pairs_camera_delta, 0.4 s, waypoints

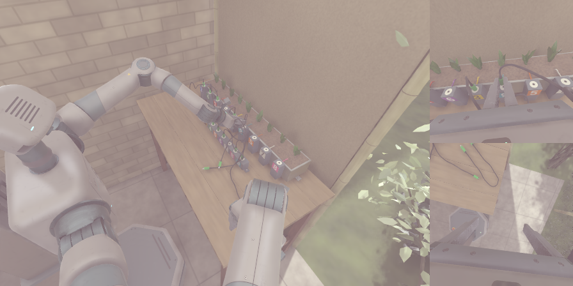R 95 285 589, 1 69 73, 59 58 -56, 128. L 146 -114 1128, 70 7 71, 54 61 -59, 12. Base. Camera 885, -1 -69 -73

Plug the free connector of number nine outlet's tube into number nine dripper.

R: position x=+0 y=+0 z=+0 rotation rx=+0.0 ry=+0.1 rz=-0.1 | L: position x=+0 y=+11 z=+5 rotation rx=-0.1 ry=-0.1 rz=+0.1 grip=-12 | base forward=+0 left=+0 turn_left=-0.1
